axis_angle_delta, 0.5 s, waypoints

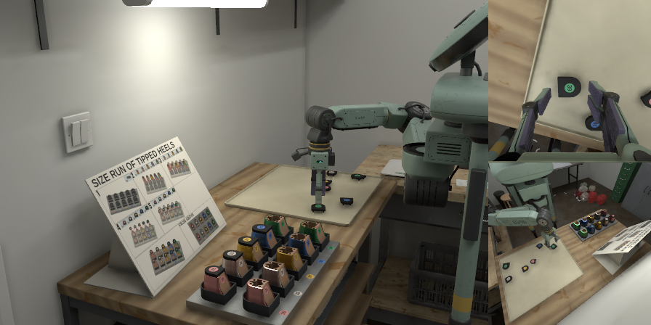R 547 -56 907, 0 0 -100, 34 -94 0, 64. Base. Camera 82 1337 1451, 44 -85 -29, -89 -46 -2

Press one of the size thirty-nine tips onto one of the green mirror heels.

position: -0.1 0.0 -2.7; gripper: 5.3
base: 0.0 0.0 0.0
